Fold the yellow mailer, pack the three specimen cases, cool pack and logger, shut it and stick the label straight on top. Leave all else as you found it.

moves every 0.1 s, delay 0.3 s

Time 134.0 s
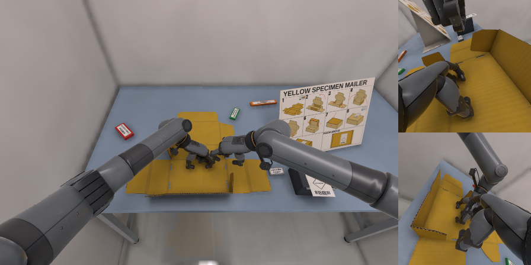C550 R524651340491600503406491532026t517517608i527575609m506544575r487541567e609593266 L501679348502595468402496483025t517483608i527425609m506456575r487460567e439603289 E500550

Re470533483
Re466530484 Lt501500500
Re474520489
hold
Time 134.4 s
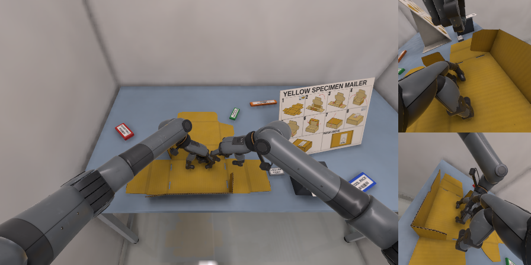C550 R524651341491600503406491532026t517517608i527575609m506544575r487541567e598609258 L501679348502595468402496483026t517483607i527425609m506456575r487460567e439603289 E500550

R500501501 Lt500500501i500499502
hold
hold
L498486500t499499501
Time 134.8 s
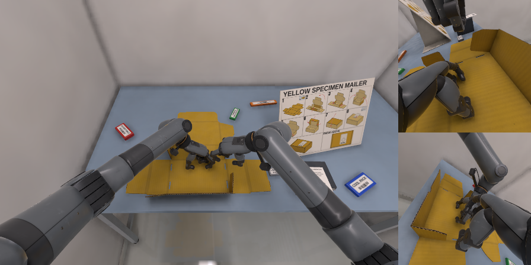C550 R524651341492600503406491532026t517517608i527575609m506544575r487541567e591614255 L501679348502595468402496483026t518483607i527425608m506456575r487460567e439603289 E500550

L497467500501498501500
L490461500508493500500t499500500i500501500
L481467496515488499500t500500499i500501499
L476468493518485498500i500501499
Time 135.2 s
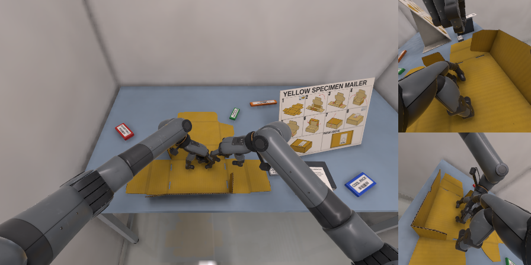C551 R524651340492600503406491532026t517517608i527575609m506544575r487541567e591614255 L500675348501595468402495482026t517482608i527424610m506456575r487460567e434603287 E500550

L471469488518480499500
R498501502500500499500 L466471482517475500500
R485507513499500496500 L464480471510471501500e472514432
R473515523498500494500 L463490463502468502500e487515430
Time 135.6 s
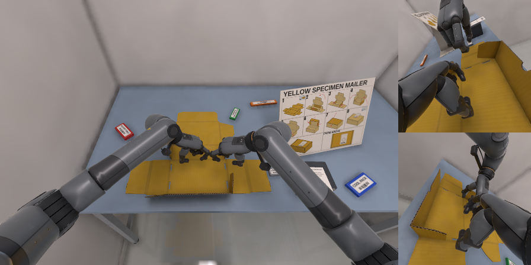C550 R524651340492600503406491532026t517517608i527575609m506544575r487541567e591614255 L490658346506600494409503459025t517482607i527425609m506456575r487460567e413608270 E500550

R474526525498500495500 L464498460498465502500
R482536521499500496500 L467502458498464502500
R492543512 L476506453500464501500
R499544505 L483511452501465500500
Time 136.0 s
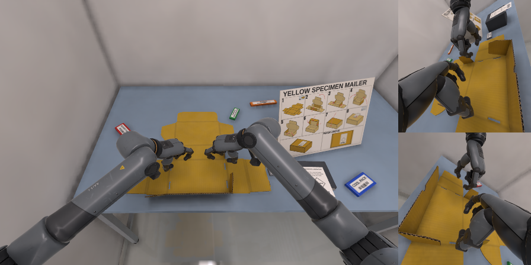C550 R517656347497600501405497532026t517517608i527575609m506544575r487541567e583613266 L477653334504600504432506427025t517482607i527425609m506456575r487460567e406614240 E500550

R502532500 L488525467504475500500
R502520499 L490537484505486500500
R500515501 L494528495503494500500
R499513501 L497512499
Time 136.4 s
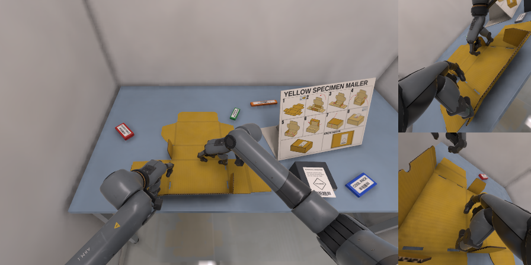C550 R513673352500600499405500532026t517517608i527575609m506544575r487541567e577614269 L467656315502600506477506403025t517482607i527425609m506456575r487460567e417616210 E500550

R499507500 L499502500
R501505499
hold
hold
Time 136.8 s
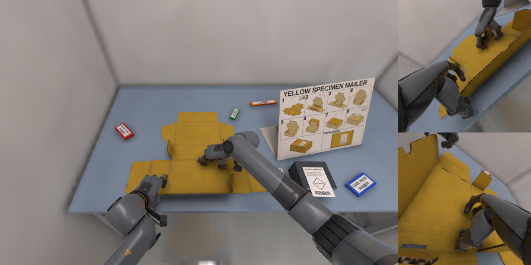C551 R514678352500600500405500532025t517517607i526574608m506544575r487541567e577615268 L465665313502599510485510402025t517482607i527425609m506456575r487460567e421615205 E500550

Rt500501501
Ri500502502
L500500501
hold
hold
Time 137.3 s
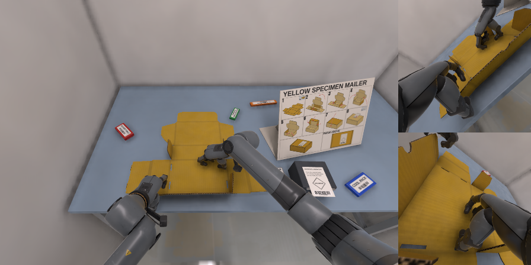C550 R513678352500600501405499532025t517518607i527574608m506544575r487541567e576615269 L465665313501599510485510402025t517482607i527425609m506456575r487460567e420615205 E500550

Le506501497
Ri500502502 Le519503492
L500501501e528504488
Le532504488
Ri500503502 Le530503490
hold
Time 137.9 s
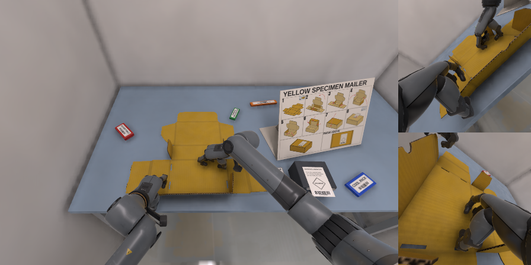C550 R514678352500600501405499532025t517518607i526574609m506544575r487541567e576615269 L465665314502599510485510402025t517482607i527425609m506456575r487460567e428616203 E500550

hold
hold
Rt500500501 L495509513
L490518524
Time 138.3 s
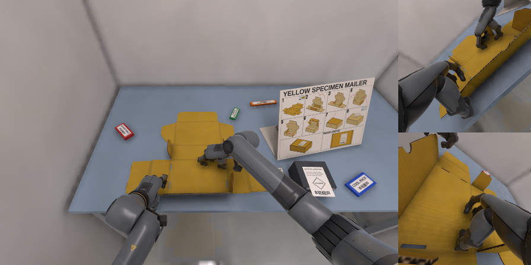C550 R513678352499600501405499532024t517518607i526574609m506544575r487541567e576615269 L465665314502599510485510402025t517482607i527425609m506456575r487460567e435617200 E500550

Rt501499501i500503502 L483522525499502500500
L480521519499505500500
L487513518499511500500
Ri500504503 L497504519500516500500
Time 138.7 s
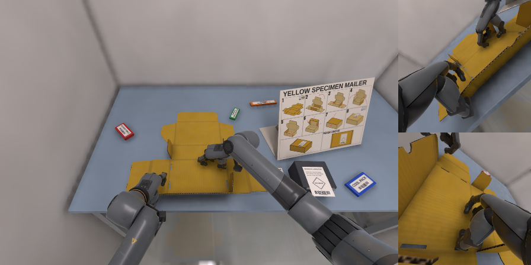C550 R513678352499600501405499532024t517518608i526574609m506544575r487541567e576615269 L462670320502599510484510402025t517482607i527425609m506456575r487460567e432620208 E500550

L505498520500519500500
L509497520500520500500
Ri500505502 L512496518500520500500
L514495516500519500500
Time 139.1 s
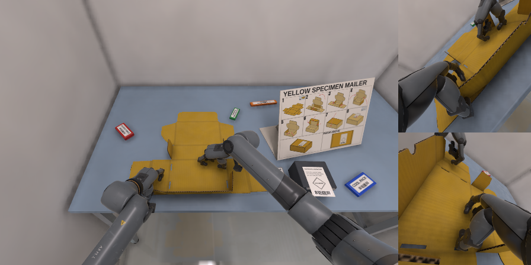C550 R514678352500600501405499532025t517518608i526574609m506544575r487541567e576615269 L458674327503600509466509406025t517482607i527425609m506456575r487460567e418619220 E500550

Rt500499500 L517495514500519500500
L519496512500520499500
L521497509499520499500e490490534
L522498506499520500500
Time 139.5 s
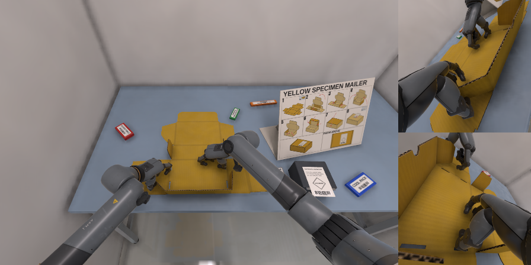C550 R514678352499600501405499532025t518518608i526574609m506544575r487541567e576615269 L465672335505600508438509422025t517482608i527425609m506456575r487460567e407615235 E500550

L523498503500520500500
Ri501505502 L523500500500519500500
L523502497500519500500
L522503494499519500500
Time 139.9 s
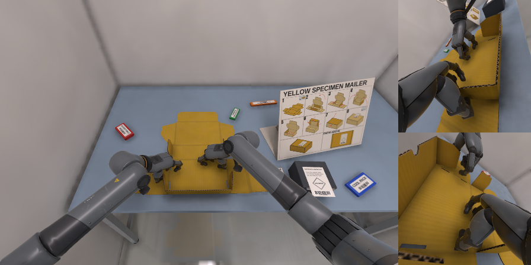C550 R513678352499600501405499532025t518518608i526574609m506544575r487541567e576615269 L474672337507600505417509445025t517482608i527425609m506456575r487460567e404611249 E500550

Ri501506502 L521504491499515500500
L520504489500510499500
Rt499499501 L517505487
Ri500506503 L515504486
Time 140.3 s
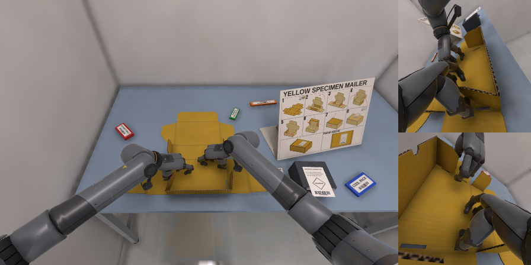C550 R513678352499600501405499532025t518518607i527575609m506544575r487541567e576615269 L482672335508600503406508467025t517482607i527425609m506456575r487460567e405608258 E500550

L513504484499500500500
L510503484t500500501
L505502491500500500500
L500500500500498500500
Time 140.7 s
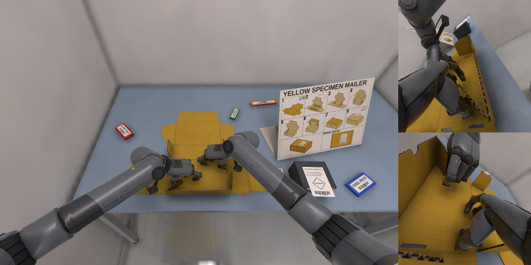C550 R514678352499600501405499532025t517518608i527575609m506544575r487541567e576615269 L490674328509600503404509472025t517482607i527425609m506456575r487460567e407611257 E500550

L490494514500490500500
Ri500505503 L480488526500482500500
L474482526500478500500t501500499
L472477521500477500500
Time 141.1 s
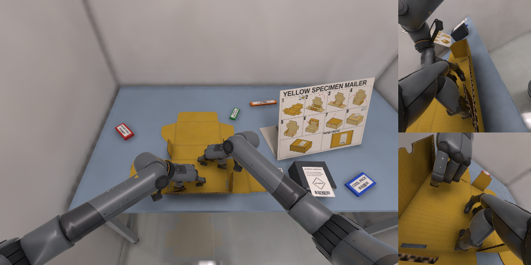C550 R513678352499600501405499532025t517518608i527575609m506544575r487541567e576615269 L491674327508600503405509470025t517482608i527425609m506456575r487460567e407611254 E500550

L470474516500478501500
L470473513498481502500
L470472512496485504500
L472474510495488505500
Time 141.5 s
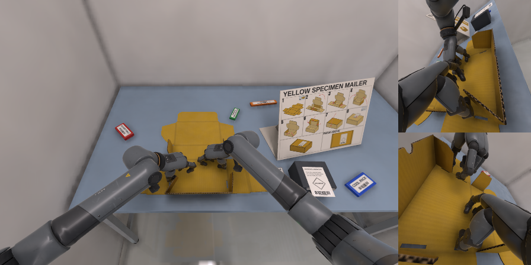C550 R513678352499600501405499532025t517518608i527575609m506544575r487541567e576615269 L479665337507600505420509441025t518482608i527425609m506456575r487460567e406612248 E500550

L483483507497493504500
L494495503
hold
hold
